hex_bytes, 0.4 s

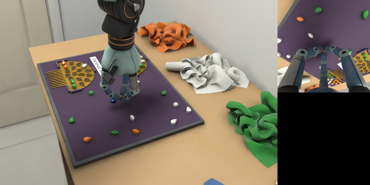R -27 481 574, 0 100 0, -71 0 70, 10, tips 0 -13 146, 11 7 146, -12 7 146. Base. Camera 1335, 2 63 77, 100 -3 0

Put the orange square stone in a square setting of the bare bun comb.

83BBD07D17FD7FC892FFF800800800800800800800800800800800800
